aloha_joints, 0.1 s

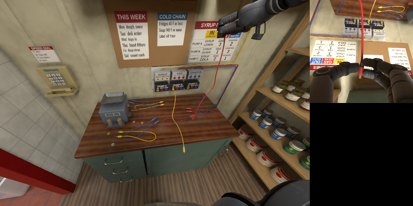R joints 148 76 -100 131 -77 -7 54, 674 -421 1535, 87 8 -49, -6 100 5, 5, tips 0 -15 158, 15 11 160, -15 14 160. Torso joints 778. Base. Camera 137 -21 1603, 75 -10 -65, -13 -99 -1
[2.577, 1.321, -1.749, 2.279, -1.344, -0.114, 0.944, 0.03, 0.000, -0.015, 0.158, 0.015, 0.011, 0.160, -0.015, 0.014, 0.160, 0.778, 0.000, 0.000, 0.000]

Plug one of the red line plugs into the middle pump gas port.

[2.580, 1.354, -1.729, 2.210, -1.423, -0.008, 0.854, 0.00, 0.000, 0.003, 0.147, 0.015, -0.003, 0.151, -0.015, -0.002, 0.152, 0.778, 0.000, 0.000, 0.000]
